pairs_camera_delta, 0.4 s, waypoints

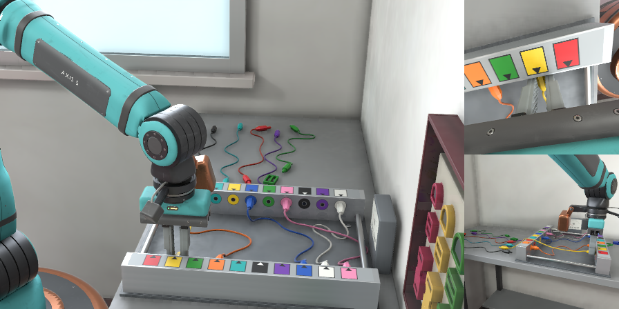R -94 173 1072, -1 91 42, -99 -5 10, 12. Camera 651, 0 -91 -41

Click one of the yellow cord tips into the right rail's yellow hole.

position x=+0 y=+0 z=+0 rotation rx=+0.0 ry=+0.0 rz=+0.0 grip=+12
